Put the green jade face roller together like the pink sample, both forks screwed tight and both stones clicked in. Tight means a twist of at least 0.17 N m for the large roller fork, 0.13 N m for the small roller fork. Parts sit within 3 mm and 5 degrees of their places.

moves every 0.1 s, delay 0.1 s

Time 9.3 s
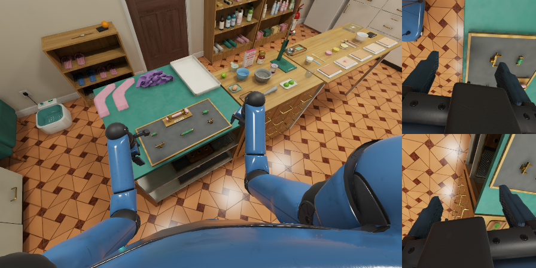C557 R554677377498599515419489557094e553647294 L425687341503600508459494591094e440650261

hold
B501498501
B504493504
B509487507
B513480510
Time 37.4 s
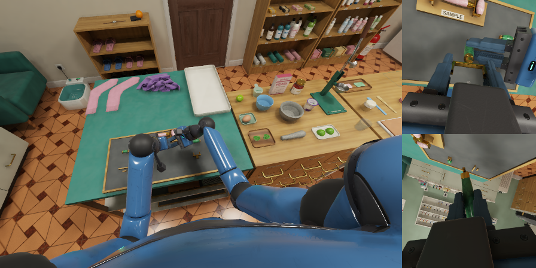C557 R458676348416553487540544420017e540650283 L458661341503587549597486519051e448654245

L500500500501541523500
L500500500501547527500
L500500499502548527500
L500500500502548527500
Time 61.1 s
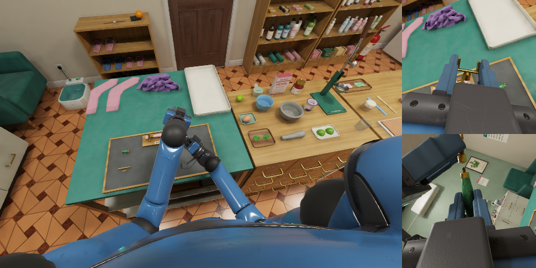C557 R471645352426457552492582556017e553655254 L478635369494550586592537485035e456651256

L500501497
L499501497
L499501497
L499501498
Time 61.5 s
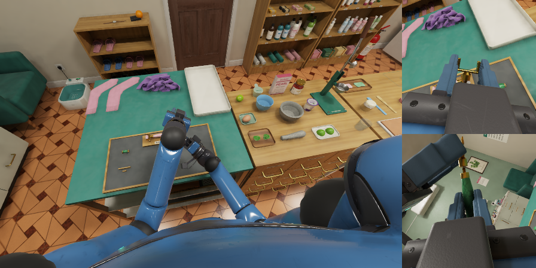C557 R471645352426457552492582556017e553655254 L477636367494549587592537485035e455652255

L499501498
L499501497
L499501497
hold
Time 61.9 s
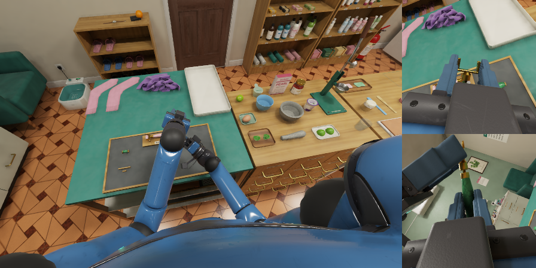C557 R471645352426457552492582556017e553655254 L477637366494549587592537485035e455652253

R500500500499500500500
hold
hold
L500500499500500500513
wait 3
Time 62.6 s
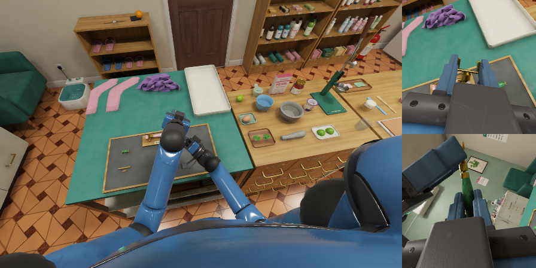C557 R471646352425458552492583556017e553655254 L477637366494549587592536486035e455652253

hold
hold
R500499500501500500500 L500499500
R501501501506499498500 L500499500500497499500
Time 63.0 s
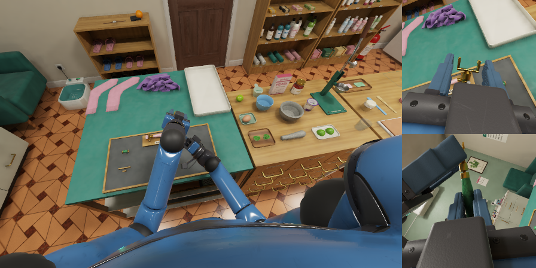C557 R471645352426458552492583556017e553655254 L477637366494549587592536486048e455652253

R502504503512498496500 L500498500499493497500
R504507507519497493500 L500497501496489494500
R506508510525496490500 L500497501495487492500
R507508514529496488500 L501497502494486488500
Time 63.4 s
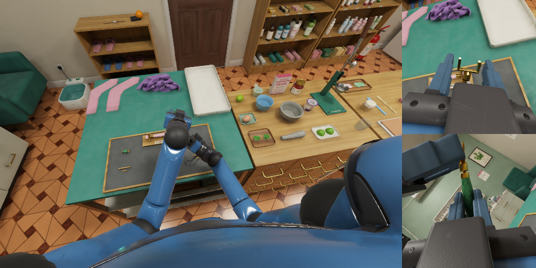C556 R472648355420454539496568573017e551655259 L477636366487553584595530496048e457651256

R507507516533495487500 L500497502492486485500
R508505518534495486500 L500496501491488483500
R508502520534495486500 L500496500491490481500
R508498520535495486500 L500497500492493480500
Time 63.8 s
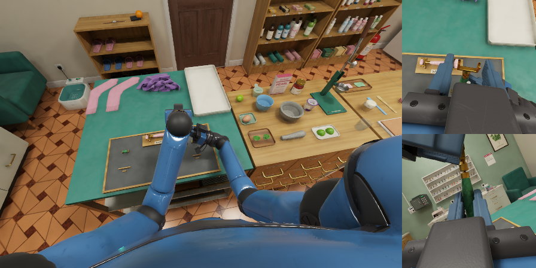C557 R476651362409459510499525597017e546652279 L477635367485566574599507513048e461647265

R507495520535495486500 L500497501492497480500
R506492520534495486500 L500496501492501479500
R506489520533495486500 L500496500493503479500
R505489516528495488500 L500497500494505482500
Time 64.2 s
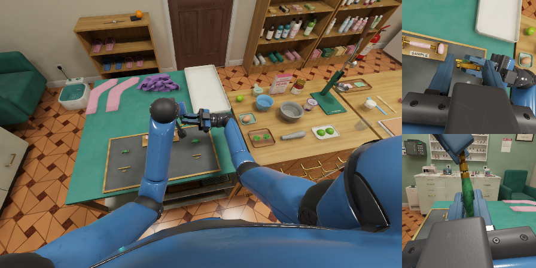C557 R479649370403477488493479597017e546643300 L477633367502575566597481518048e459644273

R504490512523496491500 L500497500496506486500
R502492508516498494500 L501497499498504491500
R502493504510499496500 L501498499499503495500
R501496501
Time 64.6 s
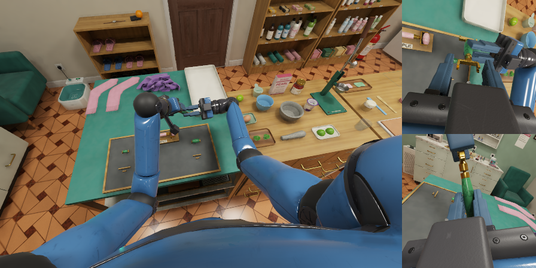C557 R481645376403498477482448583017e546637310 L477632367523576560591462513048e454644275

hold
hold
hold
L501503501499500499500
L502505502
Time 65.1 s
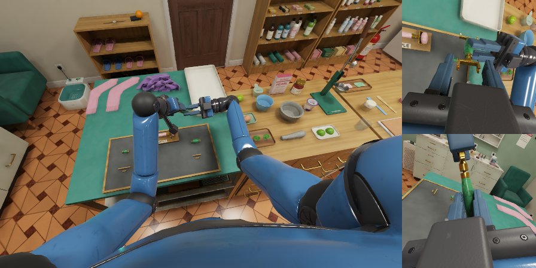C557 R481645376403500477481445581017e546636311 L477632367526576559591460512048e453644276

L501503502499500500500
L501502501500500500476
L501501500500500500500
hold
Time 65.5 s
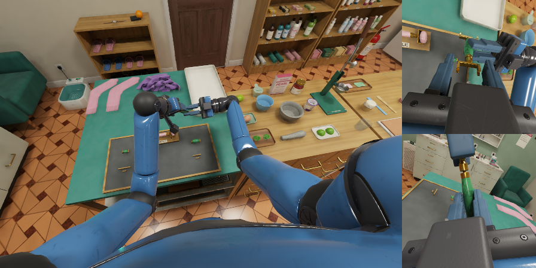C557 R481645376403500477481445581017e546636310 L477634368526577558591459512048e453643276

hold
hold
hold
L500499500501503502500
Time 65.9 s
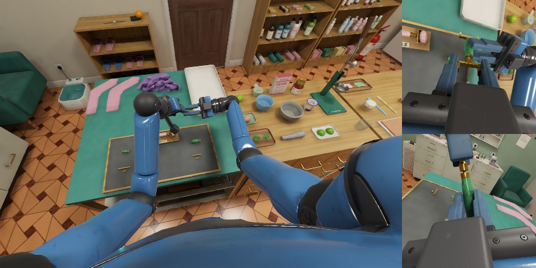C557 R481645376403500477481445581017e546636311 L478634368526577558591460513036e453643276

L500499500506518514500
L500499500512534526500
L500500500515541531500
L500500500515542532500
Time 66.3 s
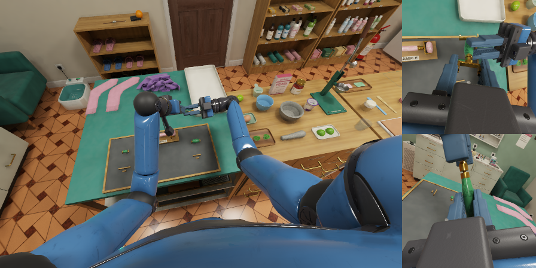C557 R481645376403500477481445581017e546636311 L478634368526577558597479484035e453643276

L500499500515543532500
L500499500515543532500
L501499500515542532500
L501499499515542532500
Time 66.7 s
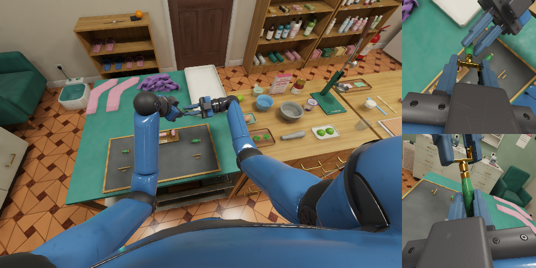C557 R481645376403500477481445581017e546636310 L477634368526577558571525434035e453643276

L501499499515543532500
L501500500515543531500
L501500500515543531500
R499499500500500500500 L501500499515543532500
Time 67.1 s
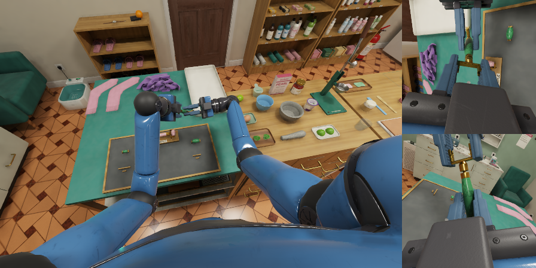C557 R481645376403500477481445581017e546636311 L477634368525577558488562423035e453643276

L501500499515543531500
R500499500 L501500499514541530500
L501500499511533523500
L501500499507522515510
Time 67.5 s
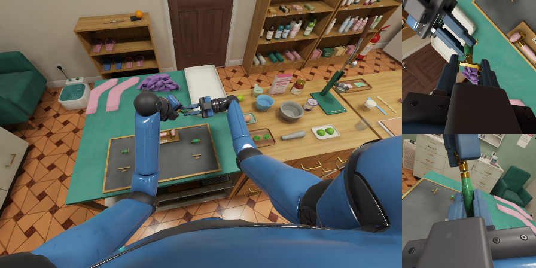C557 R481645376403501477480445581017e546636311 L477634368525577559421551467035e454643276

L501500499503511507500
hold
L501500499500501500500
hold
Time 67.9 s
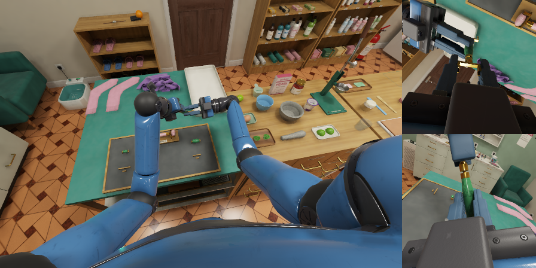C557 R481645376403501477480445581017e546636310 L478634368525577559409540487035e453643276

hold
L499499499499497497500
L499499499494482486500
L500500500488466474500
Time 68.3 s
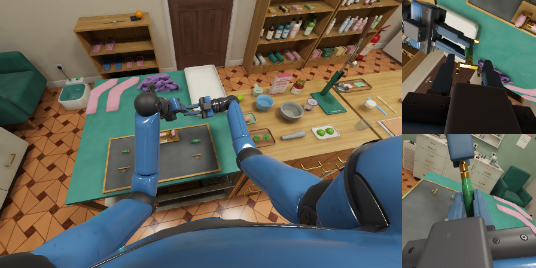C557 R481645376403500477481445581017e546636311 L478634368526577558409540487045e453643276

L500500500486459469500
L500499500485458468500
L500499499485457468500
L500500500485457468500
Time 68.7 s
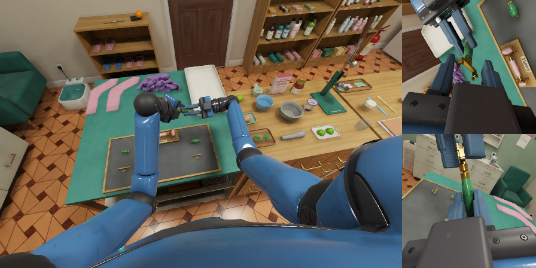C557 R481645376403500477481445581017e546636311 L478634368526577558458563435045e453643276

L500500500486458468500
L500499500486458468500
L500499499485457468500
L500500499485457468500
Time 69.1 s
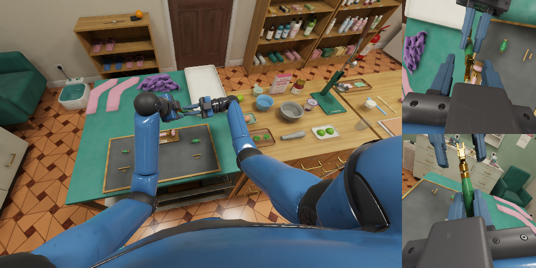C557 R481645376403500477481445581017e546636311 L478634368526577558538547420045e453643276

L500500500486458468500
L500500500486458468500
L500499499485458467500
L500499499486460469500
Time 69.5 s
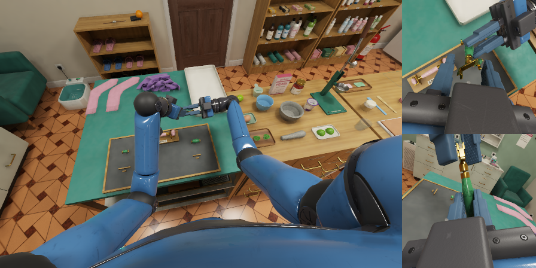C557 R481645376403500477481445581017e546636311 L478634368526577558592499460045e453643276

L500499500489468476500
L501500500493479484478
L500500499497490492500
L500500499499497498500
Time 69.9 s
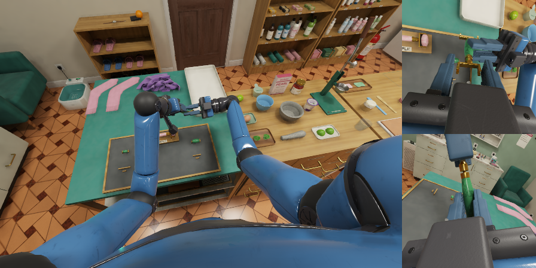C557 R481645376403500477481445581017e546636311 L478634368526577558592461510045e453643276

hold
hold
hold
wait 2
L500500500506518514500
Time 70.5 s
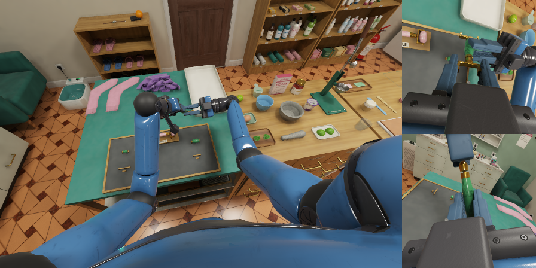C557 R481645376403500477481445581017e546636311 L478634368526577558591460513035e453643276

L500500500513536528500
L500499500515542532500
L500499500514542532500
L500500500514542532500
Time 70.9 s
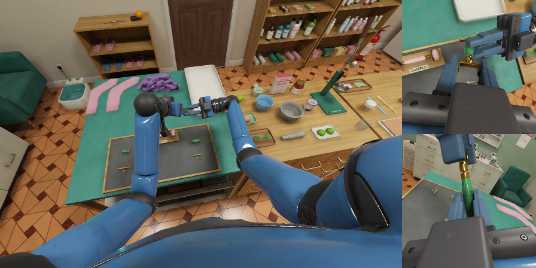C557 R481645376403500477481445581017e546636311 L478634368526577558596486475035e453643276

L500500500515543532500
L501500499515543532500
L501499499515542532500
L501499499515543532500
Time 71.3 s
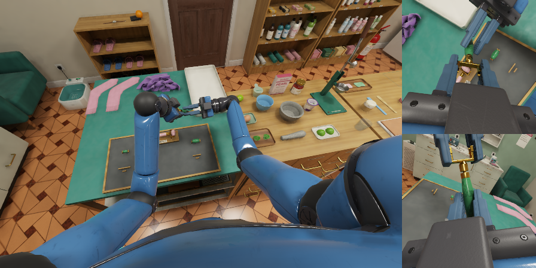C557 R481645376403500477481445581017e546636311 L477634368526577558547543423035e453643276

L501500500514543532500
L501500500514543532500
L500500499514542531500
L500500499514543531500
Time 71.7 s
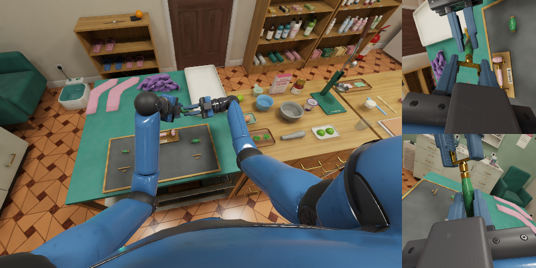C557 R481645376403500477481445581017e546636311 L478634368526577558477563426035e453643276

L501500499514541531500
L501500499511532524500
L501500499507521515510
L500500499503511507500
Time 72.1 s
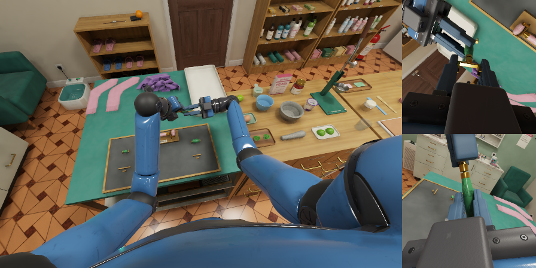C557 R481645376403500477480445581017e546636311 L478634368526577559414546478035e454643276

hold
hold
hold
L500499500500500500500
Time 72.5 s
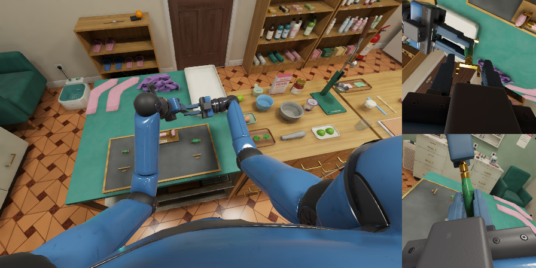C557 R481645376403500477481445581017e546636311 L478634368526577558409540488045e453644276

L500499500499497498500
L500500499494482486500
L500500499488466474500
L500499500485459469500
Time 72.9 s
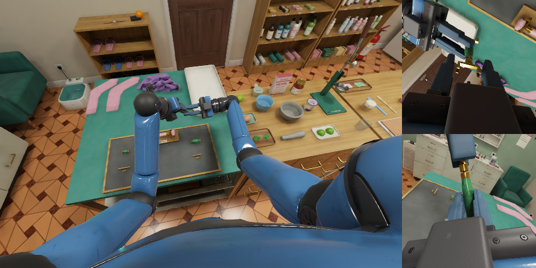C557 R481645376403500477481445581017e546636311 L478634368526577558416548475045e453644276

L500499500485458468500
L500500500486457468500
L500500500486457468500
L500499499485458468500
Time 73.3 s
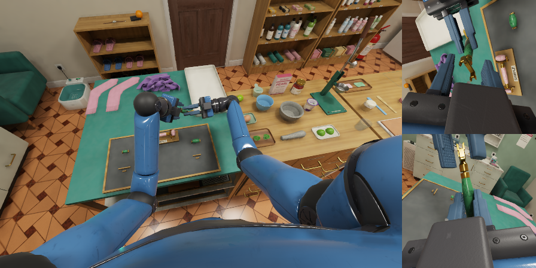C557 R481645376403500477481445581017e546636311 L478634368526577558478564426045e453643276

L500499499485458468500
L500500500485458468500
L500500500485458468500
L500499500486458468500
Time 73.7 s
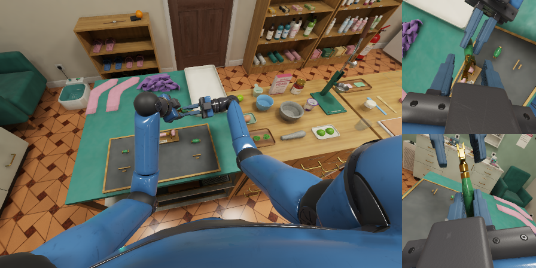C557 R481645376403500477481445581017e546636311 L478634368526577558556537426045e453643276

L500499499486457468500
L500500499485457468500
L500500499486460469500
L500500500489469476500
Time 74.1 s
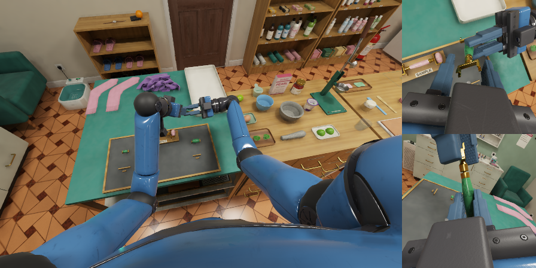C557 R481645376403500477481445581017e546636311 L478634368526577558596486476045e453643276

L500500500493479484479
L500499500497489492500
L500499499499497498500
hold
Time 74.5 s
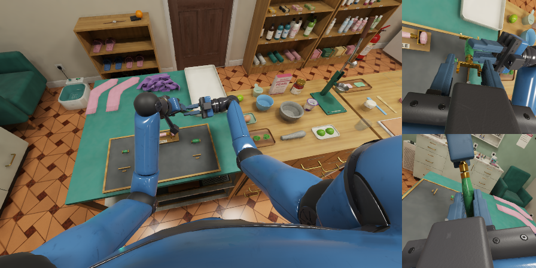C557 R481645376403500477481445581017e546636311 L478634368526577558591460513045e453644276

hold
hold
hold
hold
L500500500506518514500
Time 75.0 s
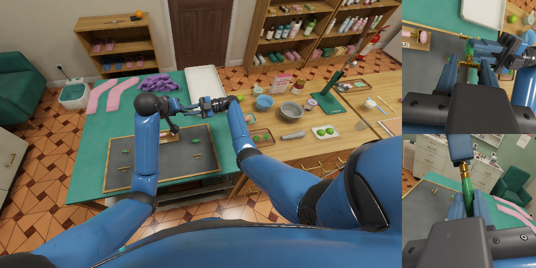C557 R481645376403500477481445581017e546636311 L478634368526577558591460513035e453643276

L500500500512537527500
L500500500514542531500
L501500499515542532500
L501500499515543532500
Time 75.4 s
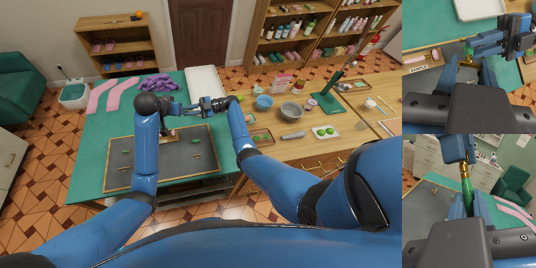C557 R481645376403500477481445581017e546636310 L477634368526577558596486476035e453643276

L501499500514543532500
L501499500514543532500
L501500499515543532500
L500500499515543532500
